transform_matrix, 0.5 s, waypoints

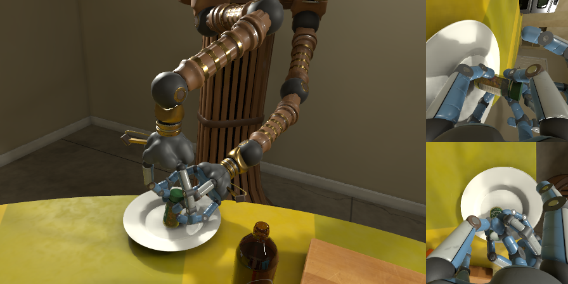R 729 -577 108, 0 0 -100, -27 96 0, 0, tips 0 -4 171, 116 0 177, 12 -17 152, -115 0 177. L 737 -560 60, 28 -90 -34, 77 0 64, 46, tips 0 33 177, 28 8 175, -10 -32 175, -35 -3 176. Camera 1402 -747 614, -82 35 -45, 36 93 7
right matrix: -0.964 -0.268 0.001 0.729 -0.268 0.964 -0.004 -0.577 0.000 -0.004 -1.000 0.108; gripper: 0.000; thumb: 0.000 -0.004 0.171; index: 0.116 0.000 0.177; middle: 0.012 -0.017 0.152; ring: -0.115 0.000 0.177
left matrix: 0.580 0.766 0.279 0.737 0.437 -0.003 -0.900 -0.560 -0.688 0.643 -0.336 0.060; gripper: 0.046; thumb: 0.000 0.033 0.177; index: 0.028 0.008 0.175; middle: -0.010 -0.032 0.175; ring: -0.035 -0.003 0.176

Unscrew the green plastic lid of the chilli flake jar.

right matrix: -0.964 -0.267 0.000 0.730 -0.267 0.964 -0.002 -0.577 0.001 -0.002 -1.000 0.107; thumb: 0.000 0.020 0.154; middle: 0.001 -0.026 0.149; ring: -0.116 0.000 0.177
left matrix: 0.579 0.767 0.278 0.737 0.437 -0.003 -0.899 -0.561 -0.689 0.642 -0.337 0.060; gripper: 0.027; thumb: 0.000 -0.001 0.157; index: -0.011 0.000 0.147; middle: 0.001 0.008 0.150; ring: 0.009 0.003 0.149
